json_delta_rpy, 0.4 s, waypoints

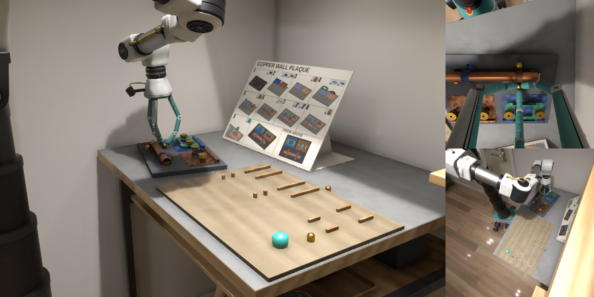R 524 80 38, 6 -1 -100, 85 53 4, 10, tips 0 -12 197, 8 5 197, -12 6 198. Base. Camera -274 -927 406, 69 66 -29, 69 -73 -1

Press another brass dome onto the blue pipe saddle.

{"arm": {"position": {"x": 0.4, "y": -0.6, "z": 2.3}, "rotation": {"roll": -0.1, "pitch": 0.1, "yaw": -0.1}, "grip": 0.09, "thumb": {"thumb_x": 0.0, "thumb_y": -3.0, "thumb_z": 2.0}, "index": {"index_x": 4.2, "index_y": 1.8, "index_z": 1.4}, "middle": {"middle_x": -1.0, "middle_y": 1.2, "middle_z": 1.3}}}
